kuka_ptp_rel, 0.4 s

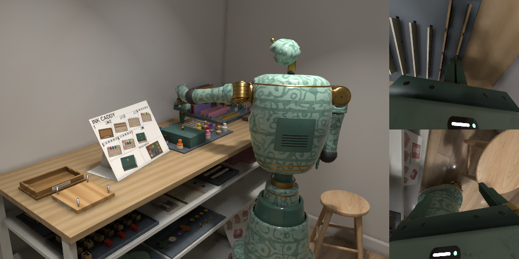R joints 1 -2 -3 104 38 -119 43, 351 -215 656, 0 0 -100, 0 -100 0, 110. L joints 72 59 -60 50 109 -105 -15, 517 586 871, 0 0 -100, 58 82 0, 2. Torso joints 295. Base. Camera -1698 375 1573, 94 5 -32, 6 -100 2

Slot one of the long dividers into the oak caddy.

R: PTP_REL {A1 -0.01, A2 0.06, A3 -0.07, A4 -0.17, A5 -0.08, A6 0.21, A7 -0.03}
L: PTP_REL {A1 4.69, A2 3.32, A3 -2.72, A4 2.78, A5 4.27, A6 -4.82, A7 2.28}
L: GRIP(0.4)
